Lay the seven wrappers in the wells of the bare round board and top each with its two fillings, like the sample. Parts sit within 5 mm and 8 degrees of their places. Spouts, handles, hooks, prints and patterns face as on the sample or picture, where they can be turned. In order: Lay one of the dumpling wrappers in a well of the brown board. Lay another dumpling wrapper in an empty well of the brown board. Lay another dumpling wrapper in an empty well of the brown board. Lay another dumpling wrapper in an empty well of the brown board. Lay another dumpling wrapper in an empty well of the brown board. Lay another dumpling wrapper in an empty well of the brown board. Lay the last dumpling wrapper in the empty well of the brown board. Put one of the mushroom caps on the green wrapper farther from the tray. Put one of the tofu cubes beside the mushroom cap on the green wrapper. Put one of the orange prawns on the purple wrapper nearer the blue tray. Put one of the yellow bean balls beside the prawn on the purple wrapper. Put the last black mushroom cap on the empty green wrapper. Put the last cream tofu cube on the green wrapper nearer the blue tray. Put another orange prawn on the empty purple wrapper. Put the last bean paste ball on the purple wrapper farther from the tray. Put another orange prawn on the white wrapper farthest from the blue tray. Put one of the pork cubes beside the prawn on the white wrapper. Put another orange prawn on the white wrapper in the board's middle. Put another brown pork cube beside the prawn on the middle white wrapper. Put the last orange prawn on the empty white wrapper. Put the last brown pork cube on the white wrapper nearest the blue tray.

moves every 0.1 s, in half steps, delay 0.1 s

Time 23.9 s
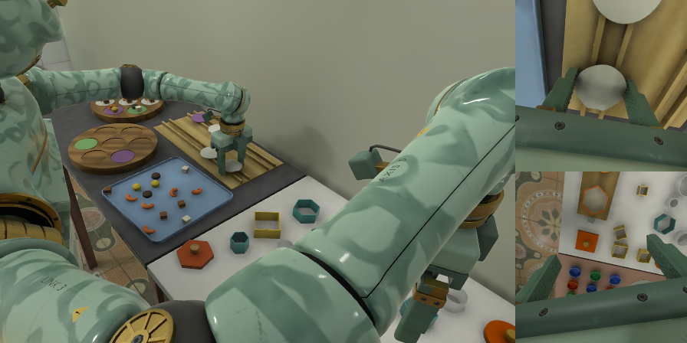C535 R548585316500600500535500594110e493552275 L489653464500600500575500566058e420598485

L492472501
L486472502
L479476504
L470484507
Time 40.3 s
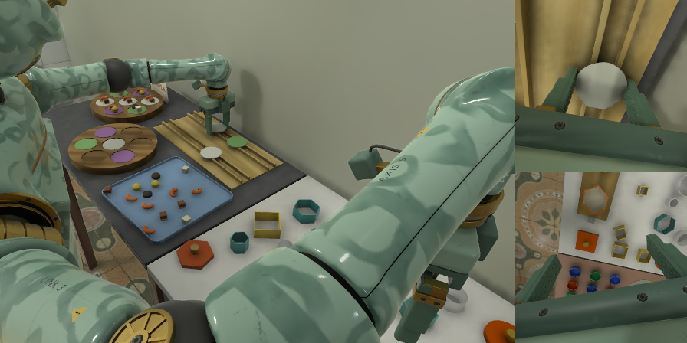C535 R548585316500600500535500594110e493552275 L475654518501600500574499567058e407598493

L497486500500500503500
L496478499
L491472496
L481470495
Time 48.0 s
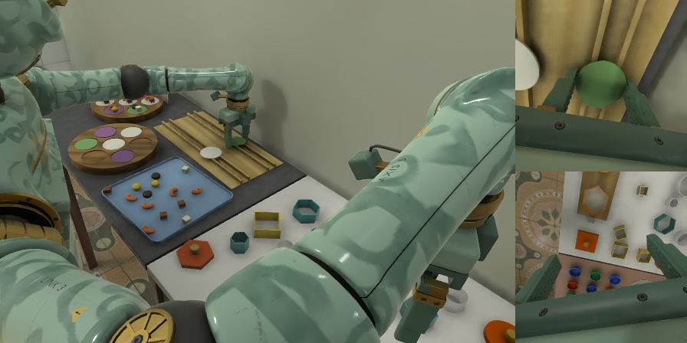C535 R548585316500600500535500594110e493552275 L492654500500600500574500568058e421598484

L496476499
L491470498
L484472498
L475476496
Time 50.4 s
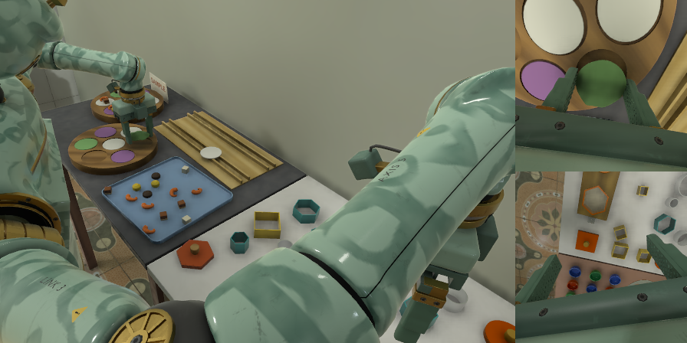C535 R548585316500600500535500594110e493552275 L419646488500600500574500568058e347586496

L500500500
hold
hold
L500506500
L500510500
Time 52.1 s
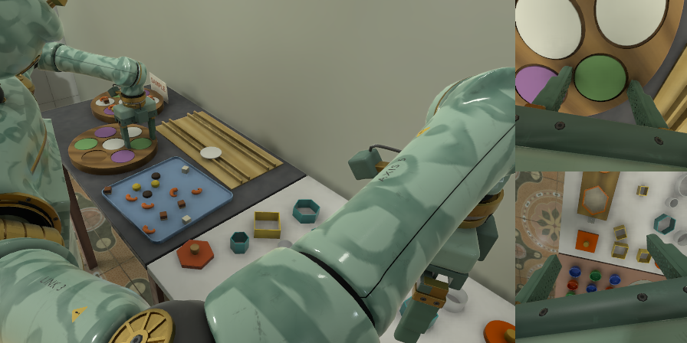C535 R548585316500600500535500594110e493552275 L419649488500600500574500568071e348586496

L512474494
L535478487501502498500
L560490480500504500500
L581496476500504500500e587522521
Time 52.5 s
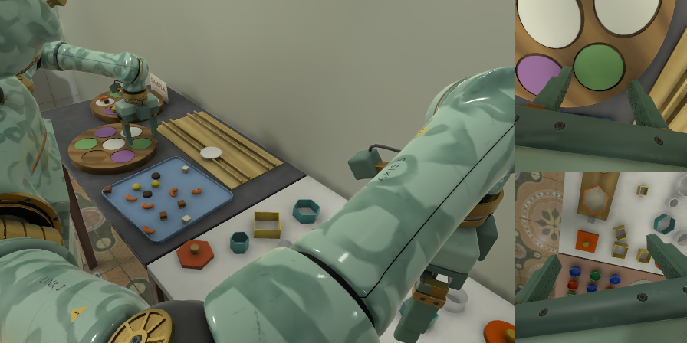C535 R548584316500600500535500594110e493552275 L424646486500600500574500567071e355589498

L593498473500504500500
L601498469500506500500
L607500466500508500500
L611498464501510498500
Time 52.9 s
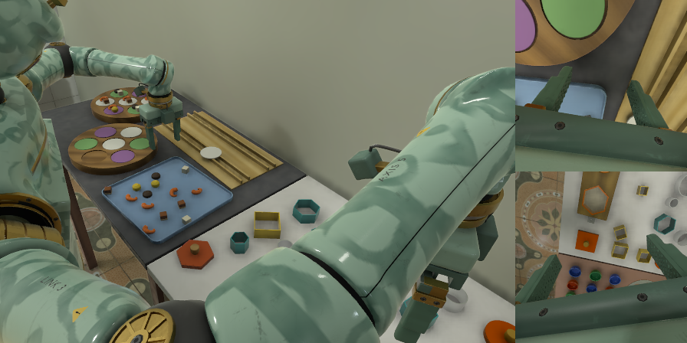C535 R548585316500600500535500594110e493552275 L445646480499600500577501564071e379593500

L611498464501510498500
L611498466501508498500
L611500466501508498500
L611500466500508497500
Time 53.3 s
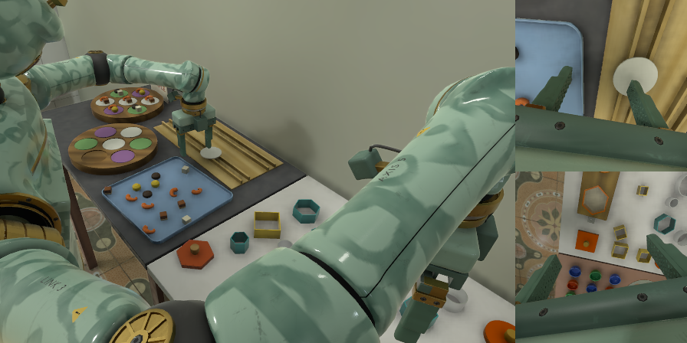C535 R548585316500600500535500594110e493552275 L469645473499600500581500559071e404595495

L609500465498508499500
L609498465501508498500
L608498467501508498500
L599500469500508497500
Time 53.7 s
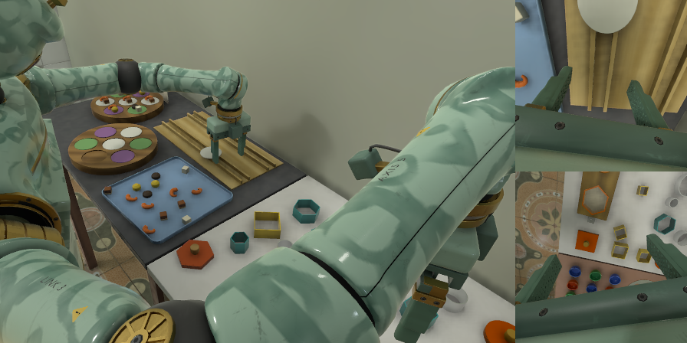C535 R548585316500600500535500594110e493552275 L493645465499600500585501553071e426595481

L585500474500506497500
L565500481500504497500
L544500488502504497500
L521500496
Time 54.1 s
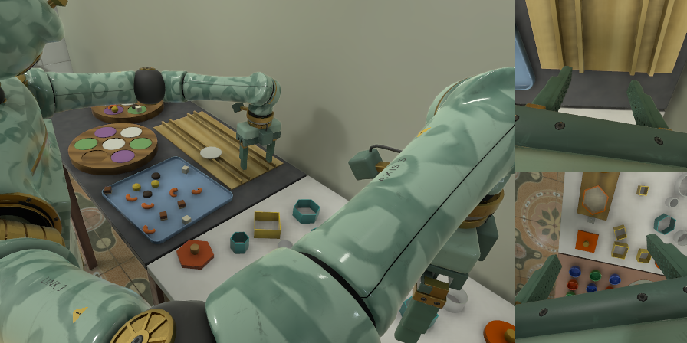C535 R548585316500600500535500594110e493552275 L510645460499600500587501550071e439594467

L506500499
hold
hold
B500500501
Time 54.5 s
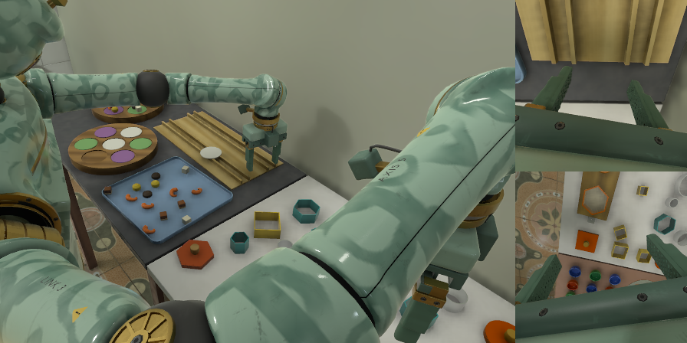C535 R548585316500600500535500594110e493552275 L511645460500600501587500549071e440594466

B496501510
B489503527
L496498502 B482505545
L495496504498500499500 B478506555
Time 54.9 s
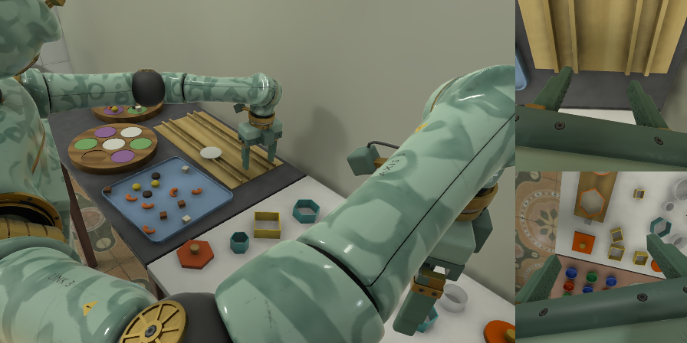C535 R548585324500600500530500595110e494552282 L503646465500600501584500554071e427594469

L497498500 B477506556
B480505550
B486504535
B493502517
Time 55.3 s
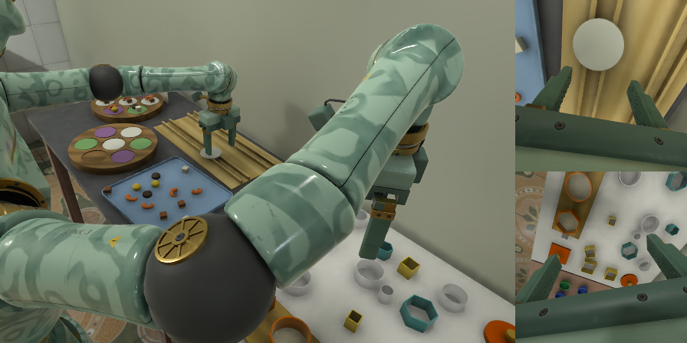C535 R541584348500600500515500599110e496552297 L475645481500600500575500566071e402594472

hold
hold
hold
hold
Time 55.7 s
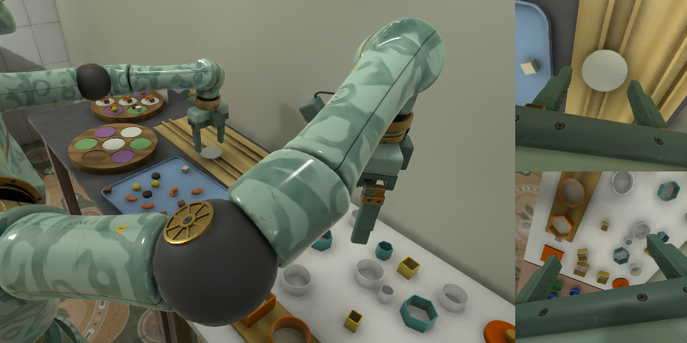C535 R541585350500600500513500599110e496552297 L473646482500600500574500567071e401594472

L499512504
L502528507
L502532504
L502528501
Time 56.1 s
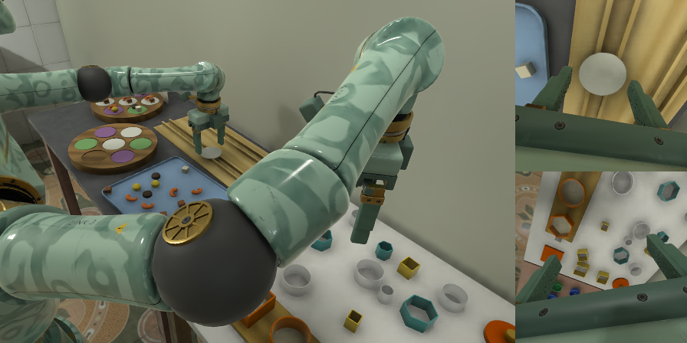C535 R541585350500600500513500599110e496552297 L473650483500600500574500568071e402596471

L498520499
L498514499
hold
hold
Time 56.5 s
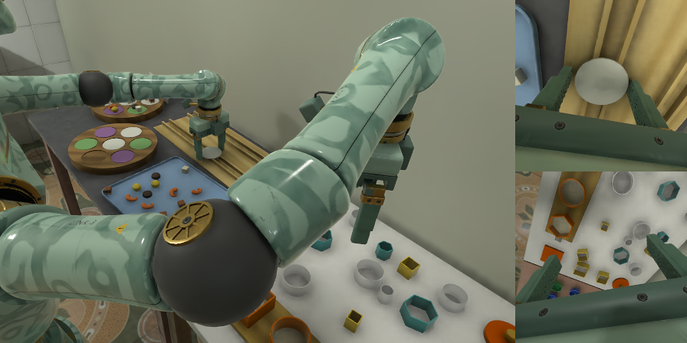C535 R541585350500600500513500599110e496552297 L473654483500600500574500567071e402598470

L500498500500500500487
hold
L500498500500500500497
L498498499
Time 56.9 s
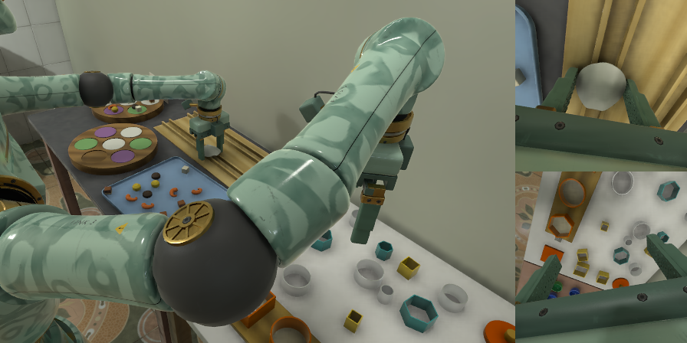C535 R541585350500600500513500599110e496552297 L473654483500600500574500567056e402598470

hold
hold
hold
hold
L500498500500500500503
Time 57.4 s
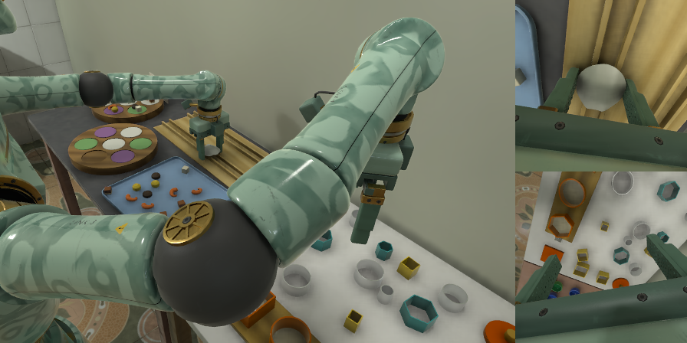C535 R541585350500600500513500599110e496552297 L473654483500600500574500567056e402598470

L497498500
hold
L498500499500500500497
hold
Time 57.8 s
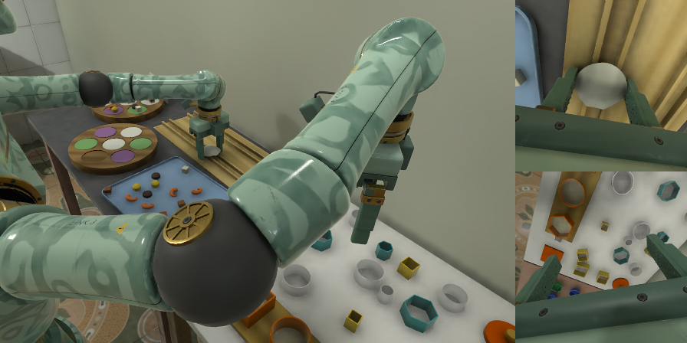C535 R541585350500600500513500599110e496552297 L473654483500600500574500567057e402598470

hold
hold
hold
L497492500
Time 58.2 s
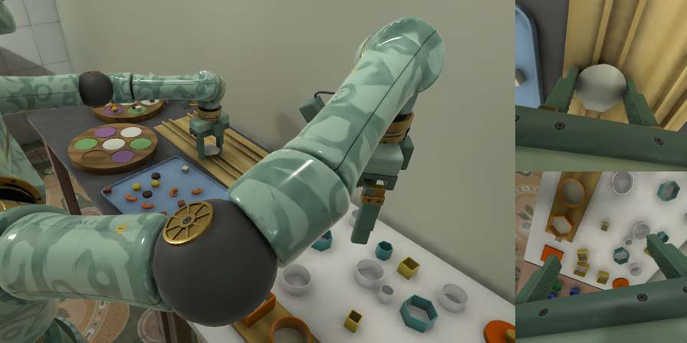C535 R541585350500600500513500599110e496552297 L473654483500600500574500567056e402598470

L497484500500500500503
L496476499
L492470497
L485472496500500500497
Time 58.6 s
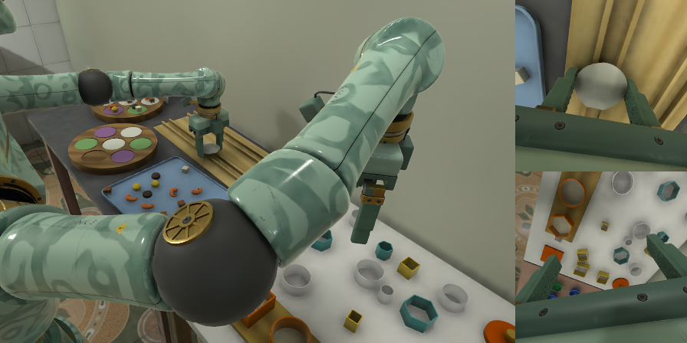C535 R541585350500600500513500599110e496552297 L472650483500600500574500567059e401596472

L478476496
L466484495
L455490493
L440496490
